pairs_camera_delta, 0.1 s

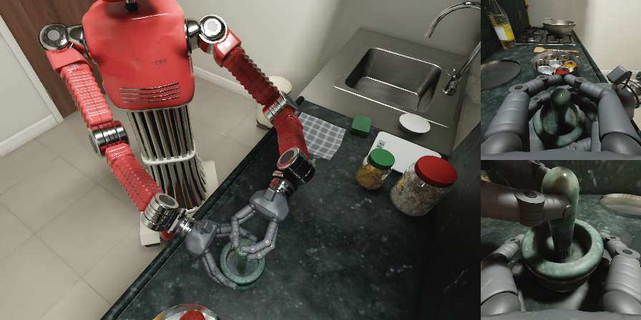R 0 255 686, 85 53 4, -40 69 -60, 108, tips 18 -60 147, 18 64 147, -18 57 148, -18 -53 147. L 4 198 609, -57 77 -28, -81 -46 37, 2, tips 18 12 143, 18 -6 141, -18 -22 146, -18 22 146. Camera 721, 3 -65 -76

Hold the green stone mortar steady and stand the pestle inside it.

R: position x=+0 y=+1 z=+0 rotation rx=+0.1 ry=+0.0 rz=+0.0 grip=-15 thumb thumb_x=+0 thumb_y=+14 thumb_z=+2 index index_x=+0 index_y=-19 index_z=+3 middle middle_x=+0 middle_y=-12 middle_z=+1 ring ring_x=+0 ring_y=+16 ring_z=+0 | L: position x=+0 y=+1 z=+1 rotation rx=+0.1 ry=+0.0 rz=+0.0 grip=+1 thumb thumb_x=+0 thumb_y=+0 thumb_z=+0 index index_x=+0 index_y=+0 index_z=+0 middle middle_x=+0 middle_y=+17 middle_z=-6 ring ring_x=+0 ring_y=-17 ring_z=-6
